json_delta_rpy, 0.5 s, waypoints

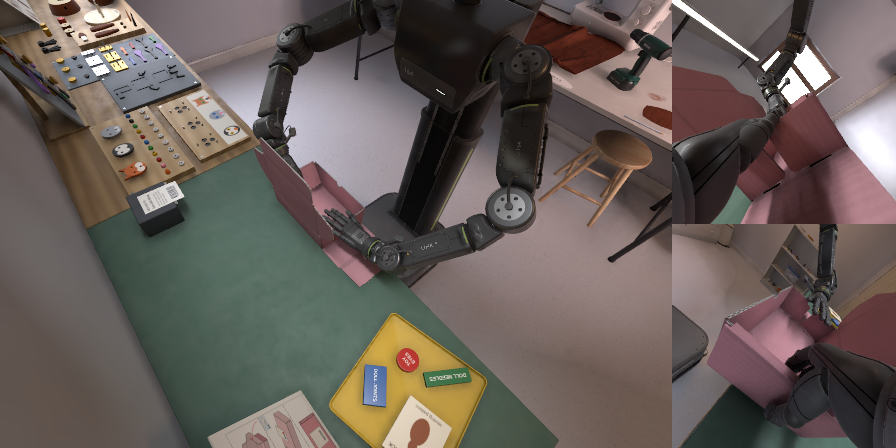R 481 -144 811, 0 1 -100, 2 100 1, 49, tips 13 17 104, 17 77 105, 4 78 105, -10 76 102, -23 76 91. L 466 90 802, -1 -57 -82, -16 81 -56, 24, tips 46 -87 62, 22 -118 85, 4 -129 86, -15 -122 82, -33 -102 73. Base. Camera 846 465 1629, -38 -42 -83, -77 63 4

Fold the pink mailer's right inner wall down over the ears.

{"right": {"position": {"x": 0.2, "y": -8.7, "z": 2.0}, "rotation": {"roll": 3.3, "pitch": 0.1, "yaw": 0.0}, "grip": 0.15, "thumb": {"thumb_x": 2.4, "thumb_y": 30.3, "thumb_z": -9.9}, "index": {"index_x": 0.0, "index_y": -19.9, "index_z": 0.0}, "middle": {"middle_x": 0.0, "middle_y": -9.9, "middle_z": 0.0}, "ring": {"ring_x": 0.0, "ring_y": -4.8, "ring_z": 0.0}, "little": {"little_x": 0.0, "little_y": -3.0, "little_z": 1.0}}, "left": {"position": {"x": -0.2, "y": -0.2, "z": -1.0}, "rotation": {"roll": 0.1, "pitch": 0.1, "yaw": 0.0}, "thumb": {"thumb_x": 0.8, "thumb_y": -0.9, "thumb_z": -0.1}, "index": {"index_x": 0.2, "index_y": -2.3, "index_z": -3.3}, "middle": {"middle_x": 0.0, "middle_y": -0.2, "middle_z": -0.4}, "ring": {"ring_x": 0.1, "ring_y": 0.3, "ring_z": -0.1}, "little": {"little_x": 0.2, "little_y": -1.1, "little_z": -1.1}}, "base": {"forward": 0.0, "left": -0.2, "turn_left": 0.0}}
